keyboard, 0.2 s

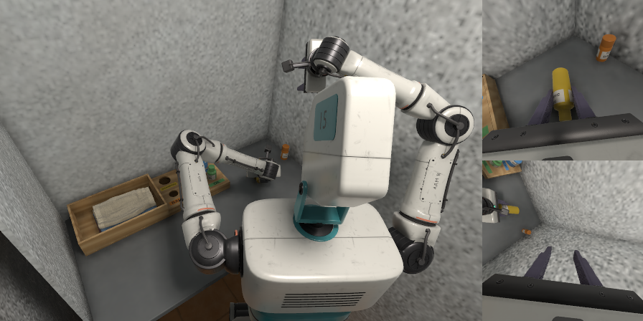R 207 370 822, 0 58 82, -1 -82 58, 57. L 109 841 882, -5 71 71, 100 0 7, 44. Base. Camera 1666, 3 66 75, 100 -4 0

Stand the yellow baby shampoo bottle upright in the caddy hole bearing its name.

L> r9 x3
